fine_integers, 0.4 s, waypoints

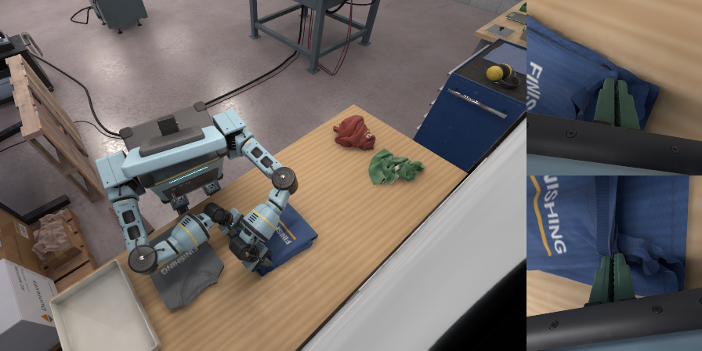R 356 126 58, 20 48 -85, 29 -86 -42, 3. L 552 142 56, 21 43 -88, 28 -89 -36, 3. Base. Camera 904 -37 1207, -54 27 -80, 49 87 -3
35594,12602,5846,-26228,-3216,-3627,338,55227,14211,5553,-26836,-3215,-3780,281,0,0,0

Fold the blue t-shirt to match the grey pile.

35944,11300,6224,-25286,-3222,-2915,0,55458,13419,5926,-25816,-3162,-2847,449,4,9,1
